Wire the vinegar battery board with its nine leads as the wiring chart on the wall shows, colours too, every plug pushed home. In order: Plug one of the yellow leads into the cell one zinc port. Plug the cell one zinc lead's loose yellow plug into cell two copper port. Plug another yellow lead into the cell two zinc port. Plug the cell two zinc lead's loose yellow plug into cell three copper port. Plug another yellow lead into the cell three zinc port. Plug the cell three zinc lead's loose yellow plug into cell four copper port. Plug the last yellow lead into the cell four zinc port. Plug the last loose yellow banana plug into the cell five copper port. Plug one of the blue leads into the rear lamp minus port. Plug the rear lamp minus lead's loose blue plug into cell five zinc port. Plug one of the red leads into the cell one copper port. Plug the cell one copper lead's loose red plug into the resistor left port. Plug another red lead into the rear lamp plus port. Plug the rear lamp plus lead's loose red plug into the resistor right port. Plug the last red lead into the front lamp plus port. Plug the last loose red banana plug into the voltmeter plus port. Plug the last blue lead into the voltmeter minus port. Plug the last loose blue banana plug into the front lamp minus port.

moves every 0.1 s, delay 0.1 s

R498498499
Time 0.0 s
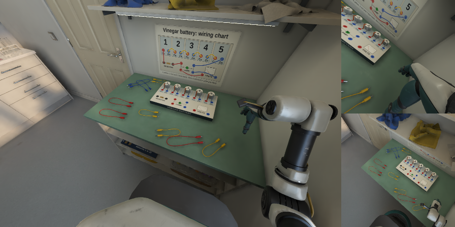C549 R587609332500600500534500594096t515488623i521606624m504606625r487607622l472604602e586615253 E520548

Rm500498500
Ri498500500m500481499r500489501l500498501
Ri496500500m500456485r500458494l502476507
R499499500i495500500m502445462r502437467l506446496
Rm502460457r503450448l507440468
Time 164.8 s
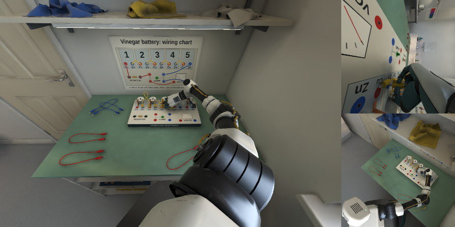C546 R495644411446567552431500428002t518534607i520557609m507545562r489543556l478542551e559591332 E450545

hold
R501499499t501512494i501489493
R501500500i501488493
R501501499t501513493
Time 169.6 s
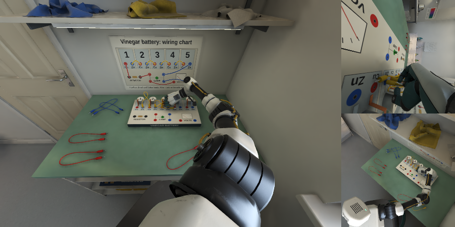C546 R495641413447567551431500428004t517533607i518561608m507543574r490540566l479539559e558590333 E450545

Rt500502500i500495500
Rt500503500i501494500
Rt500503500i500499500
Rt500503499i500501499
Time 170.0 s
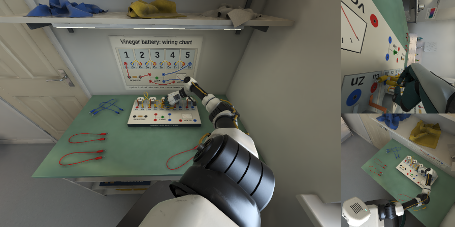C546 R495641413447567551431500428000t517536607i519555609m507543574r490540566l479539559e558590333 E450545

Rt500503499
Rt500504500
hold
R500498498t501503498i501496498
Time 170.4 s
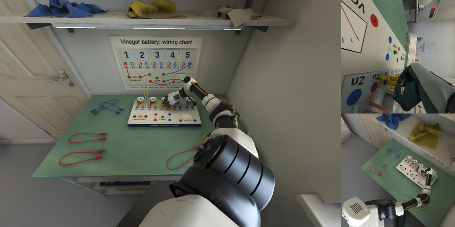C546 R495641413447567551431500428000t517539606i519557608m507543574r490540566l479539559e558590333 E450545

Rt502511492i503487492m500500498r500500498l500501498
Rt503519485i504480486m500500497r500500497l501500497
Rt504522483i505478484m500500497r500500497l501500497
Rt503519487i504481487m500500497r500500497l501501497
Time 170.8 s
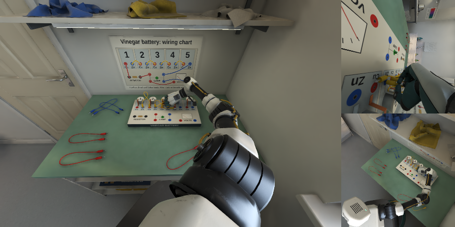C546 R495641413447567551431500428000t517540606i519556608m507543572r490540564l479539558e558590333 E450545

Rt502515490i503485490m500500497r500500497l501500498
Rt502511493i503488493m500500497r500500497l500500498
Rt502512492i503487492m500500497r500500497l500500498
R500499499t502514491i503485491m500500497l500500498
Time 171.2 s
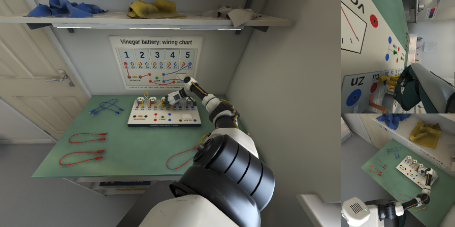C546 R495641413447567551431500428000t517540606i518556608m507544568r490540561l479539555e558590333 E450545

R500501499t502511493i503488493m500500497r500501497l500501498
R500503498t502513492i503486492m500500497l500501498
R500504498t503516490i504484490m500501498
R500506498500500500500t503518488i504482488m500501498r499501499l500501499
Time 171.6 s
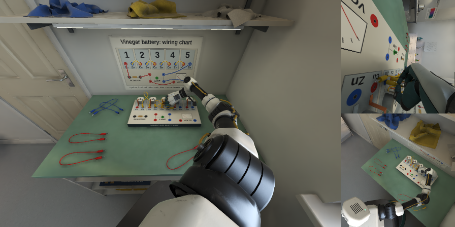C546 R495641413446567551431500428000t517540606i518556608m507544565r490541557l479540552e558590333 E450545

R500507499t504520486i505480486m500501499
R500508499500500500500t504522484i505478484r500501499
Rt505522484i506477483r500502499
hold
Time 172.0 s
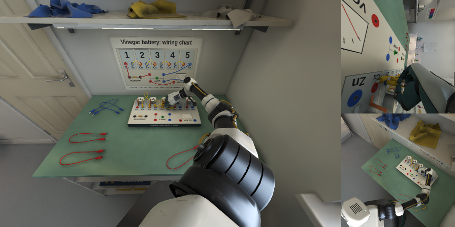C546 R495641414446566552431500428000t516540606i518556608m507545563r490542556l478541551e557590334 E450545

hold
R500508499
R500511499
R500512499
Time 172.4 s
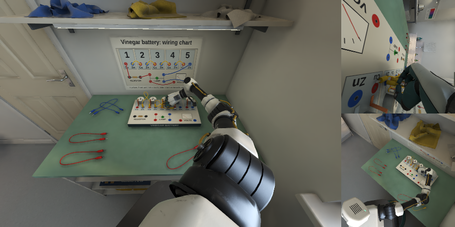C546 R496642414446566552431500428000t517540606i518556608m507545563r490543556l478541551e557590334 E450545

R501510499
R501512498
R501513498
R501514498
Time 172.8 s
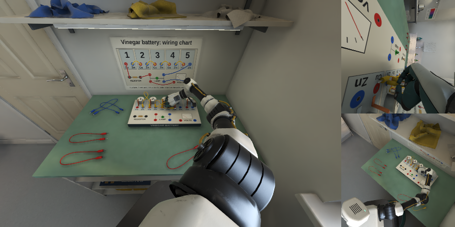C546 R495642414446566552431500428000t516540606i518556608m507545563r490543556l478541551e556591334 E450545

R501515498
hold
hold
R500498499t505520486i505479485m500500501r500499501l500500501
R501497498t503508495i502490492m500499505r500498503l501499503
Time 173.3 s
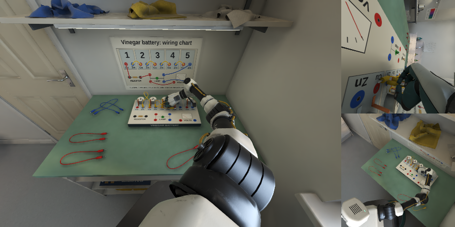C546 R495642415445566552431500428000t516540606i518556608m507545563r490543556l478541551e556591335 E450545

Rt502494499i500504497m499499509r500497508l501498507
R501497497t501487502i499509499m499500507r500499505l500499505
R502494495t501485503i499510500m500500505r500500503l500499502
R503489493t500491502m500500503r500500502l500500502
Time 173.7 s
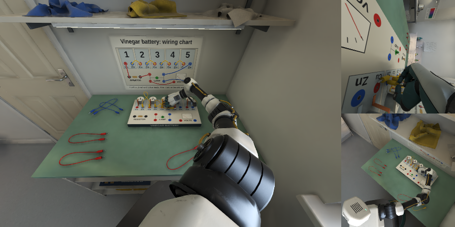C546 R496642413446567551431500428001t518536605i518560606m506544571r490541562l478540557e558590332 E450545

R506485492t500498499i500502500m500500502
R509482491m500500502r500500502
R509482490m500500501r500500502l501500501
R507484490
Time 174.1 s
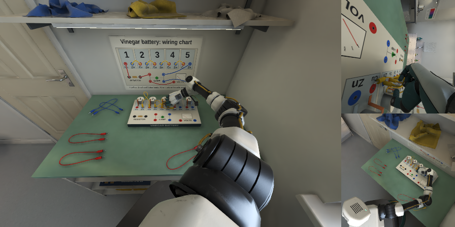C546 R498637411446567552431500428013t518528607i518567607m506544574r490541564l478540558e565584332 E450545

R504490493
R501495497
hold
hold
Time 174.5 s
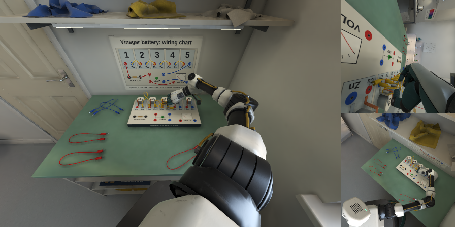C546 R500633408446567552431500428012t518528606i518566607m506544574r490541566l479539559e569577332 E450545

hold
R500498498
R501497498499501499500
R503497497497502497500
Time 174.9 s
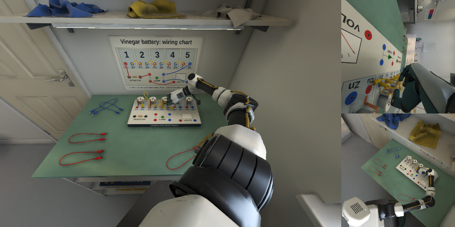C546 R500633408446567551431500428012t518528606i518566607m506544574r490541566l479539559e569577332 E450545

R505496495492505493500
R508495493487508488500
R510494493484512484500
R511494494483516482500
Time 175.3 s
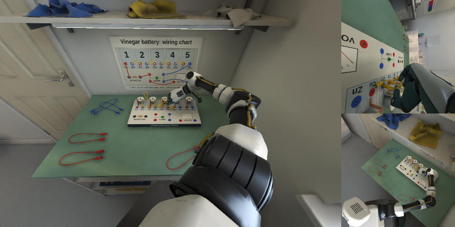C546 R503633407460580545425500434012t518528606i518566607m506544574r490541566l479539559e570574332 E450545

R511494495484520482500
R510495496486522482500
R509496497487524482500
R507497499489527483500
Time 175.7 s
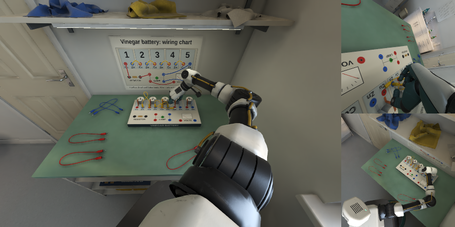C546 R509632405495595532410509458012t518528606i518566607m506544574r490541566l479539559e570572333 E450545

R506497501492530483500
R505498502495532484500
R503498502497534486500
R501498503500536487500
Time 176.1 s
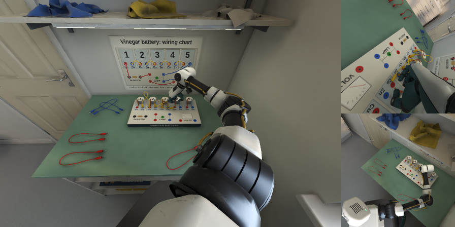C546 R513632405527595516404528497012t518528606i518566607m506544574r490541566l479539559e565581333 E450545

R498498504503536489500
R496499504505536491500
R495499505508537493500
R494500505510536495500
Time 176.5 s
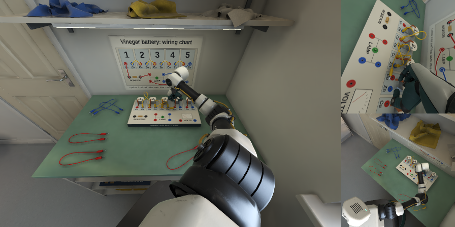C546 R513631407545589500421540546012t518528606i518566607m506544574r490541566l479539559e555593332 E450545

R493500504512535497500
R492500504514535499500
R491500504515534500500
R490501503517533502500
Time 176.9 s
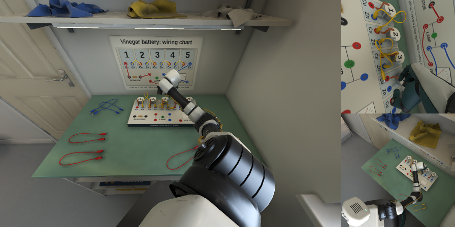C546 R510632409545589492456530585012t518528606i518566607m506544574r490541566l479539559e543603330 E450545

R490501502518531503500
R491502501518528504500
R493503501514521503500
R496506500509512502500
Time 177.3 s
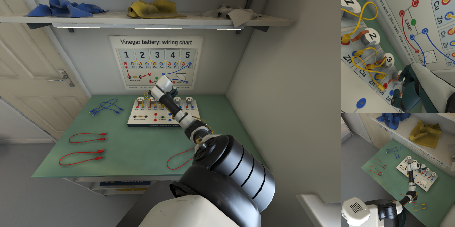C546 R506633410537593496496506600012t518528606i518566607m506544574r490541566l479539559e533611326 E450545

R499506499504505501500
R500503498
hold
R500498499
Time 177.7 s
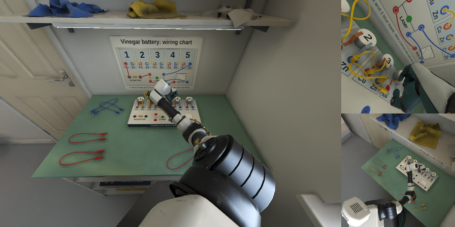C546 R505636411536593498504501600012t518528606i518566607m506544574r490541566l479539559e531613323 E450545

hold
R500500497500499499500
R501505494500498497500
R501512491500495495500
R501521489500493492500
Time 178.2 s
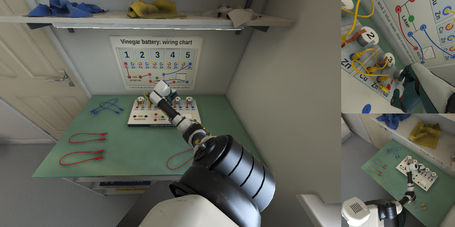C546 R506637410539592499501501600012t518528606i518566607m506544574r490541566l479539559e531614323 E450545

R501524490501494493500
R501522494
R501514495500499499500
R501508493
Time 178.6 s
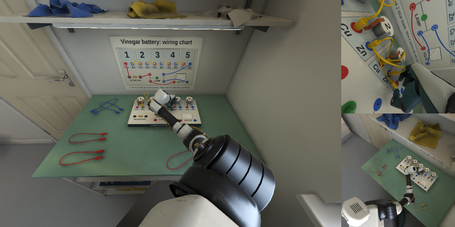C546 R506647407545589502495500600012t518528606i518566607m506544574r490541566l479539559e531619318 E450545

R500504491
R500502491
R500502493
R500504495
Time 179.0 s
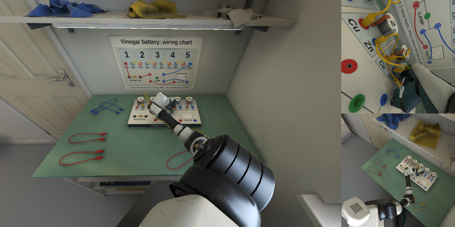C546 R506649404546589502494500600012t518528606i518566607m506544574r490541566l479539559e533620315 E450545

R500504498i500499500
R501503499i500499501
hold
hold
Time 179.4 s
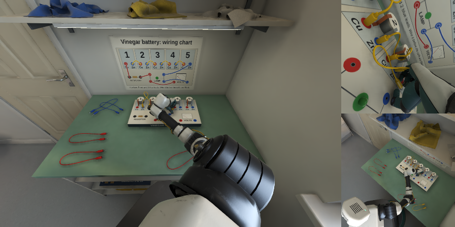C546 R506650404545589503494500600012t518528606i518566608m506544574r490541566l479539559e533621315 E450545

Ri499499500
hold
hold
hold
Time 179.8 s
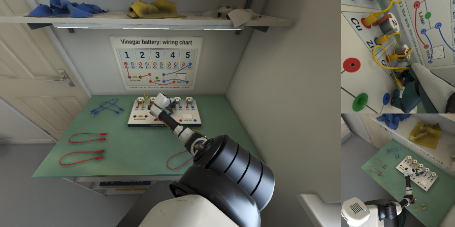C546 R506650404545589503494500600012t518528606i517565608m506544574r490541566l479539559e533621315 E450545

hold
Ri499500500
hold
hold
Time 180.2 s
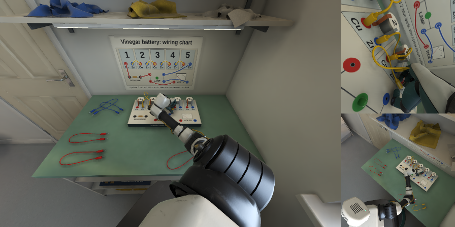C546 R506650404545589503494500600012t518528606i517565608m506544574r490541566l479539559e533621315 E450545

Rt500502500i500498500
Rt500505500i501495500
hold
Ri501495500
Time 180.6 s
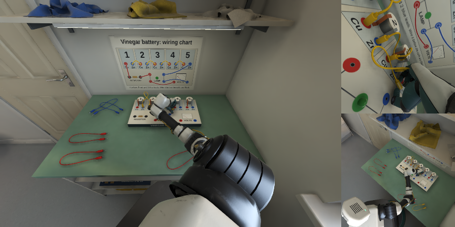C546 R506650404545589503494500600007t518531606i518563608m506544574r490541566l479539559e533621315 E450545

Rt500502500i500495500
hold
Rt500498500i500500501
Rt500502499i500497499m500500499
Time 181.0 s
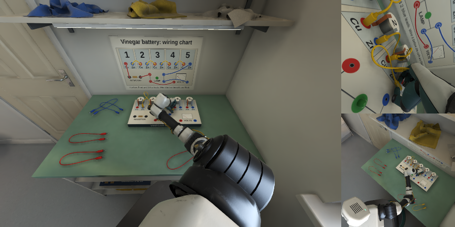C546 R507650404545589503494500600003t518533606i518559608m506544574r490541566l479539559e533621315 E450545

Rt500506497i501494497m500500497r500500497l500500497
R500501498t501509496i502492496
Ri502492496m500500497r500500497
Rm500500497r500500497l501501498
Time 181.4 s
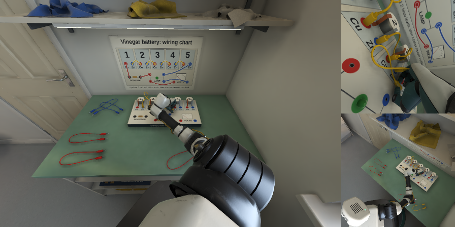C546 R506650404545589503494500600002t518534606i519558607m506544571r490540563l479540557e533621315 E450545

Rm500500497l501501498
Rt501508496m500500497r500500497l500501498
Rm500500497r500500497l500500498
hold
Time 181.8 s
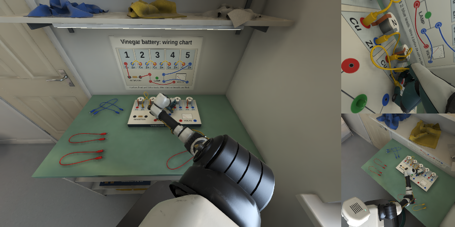C546 R506650404545589503495500600001t518534606i520557607m506544567r490540560l479541554e533621315 E450545

R500500498m500500497r500501498l500501498
R500499498
R500495498
R500490499i500492496m500501498r499501499l500500499
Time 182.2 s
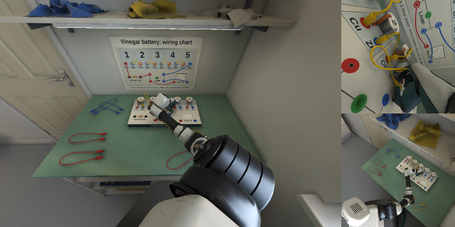C546 R507650404545589502495500600001t518534606i520557607m506544564r490541557l478542552e533621315 E450545

R501484501504504504500
R502478503510511510500t500506497i500493497m500501499r500501499
R503479504514516516500t500504499i501496499r500501499
R504483504516519520500t500503499
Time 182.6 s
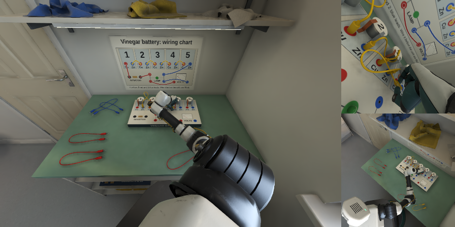C546 R507644405537593506505492600002t518534606i518557607m506545563r490542557l478541551e536619316 E450545

R505487504518520523500m500500501
R504489503518520524500r500500501l501500501
R504491503517519525500m500500501
R504491504517518525500
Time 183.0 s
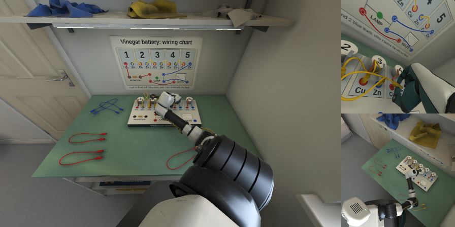C546 R507640408509597523538475589002t517534606i519557608m506545563r490543557l478541552e545618315 E450545

R504492504516517526500
R503493504515516527500
R504494505515515528500
R504495506515515528500
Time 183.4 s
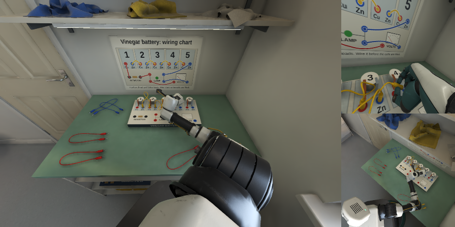C546 R508637411481587546567477570002t517534606i519557608m506545564r490543557l479541552e554615313 E450545

R503500507513514529500
R502508507512512529500
R502512505509509521500
R501513501
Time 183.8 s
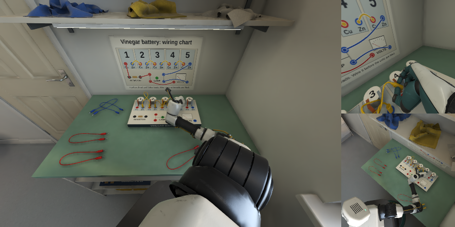C546 R509638415461565565584497554002t517534606i519557608m506545564r490543557l479541552e560614311 E450545

R499509499501501502500
R499505499
R499502499
hold
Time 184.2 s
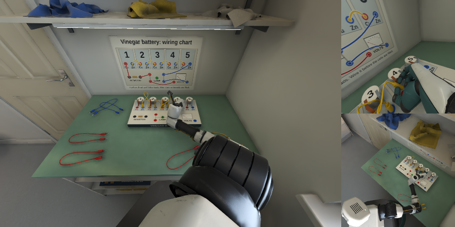C546 R509642415459562567586500552002t517534606i519557608m506545564r490543557l479541552e559617309 E450545

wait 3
R500499500
R499499501
hold
hold
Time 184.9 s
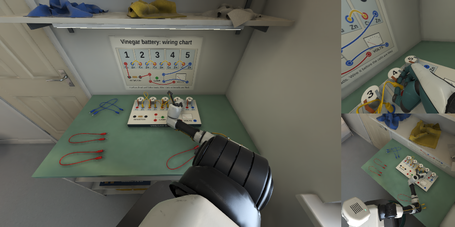C546 R508642415459562567586500552002t517534606i519557608m506545564r490543557l479541552e558617309 E450545

hold
R500497499
R500495499
R500490499500500501500
R501484498499500500500
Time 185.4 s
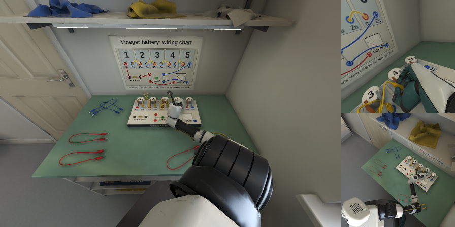C546 R509641415459562567586500552002t517534606i519557608m506545564r490543557l479541552e558617309 E450545

R505472496496499494500
R511463494492497486500
R517469492488493477500t502504498i500496497
R521482490484490471500t502505498i501495497r500500499
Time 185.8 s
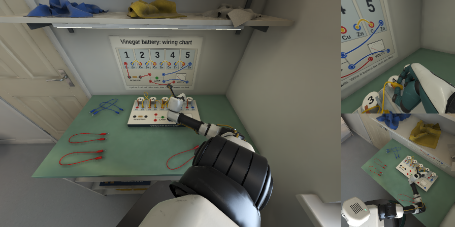C546 R512630413466571561583493555002t517534606i519557608m506545564r490543557l479541552e565609314 E450545

R523493489481489469500t502504499i501496498l500500499
R523498488480488470500t501505498i501495497m500500499
R522503486478487472500i501494497r500501499
R522507484476486474500t500506497i501493496
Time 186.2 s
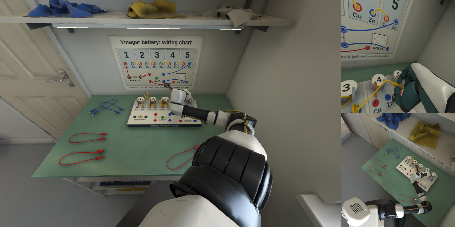C546 R523629408495594535565477572002t519534606i519557608m506545563r490542556l478541551e573593322 E450545

R521513482474485477500t500505498i501494497
R520520481474485481500t500506497i501494496
R516531485479486490500t500507497i501493496e505470507
R511537490485489500500t500506497e505471506
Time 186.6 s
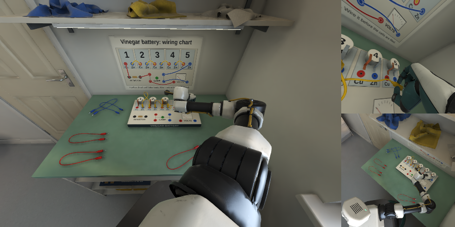C546 R533637399520598501542490590002t519534606i519557608m506545563r490543556l478541551e576578326 E450545

R506531495492493504500t500507497e504485501
R502519497498496505500t500508496i502492495e503500497
R499511498501498504500t500507497i501493496e503503496
R499505499t500504498i501496497e502502497
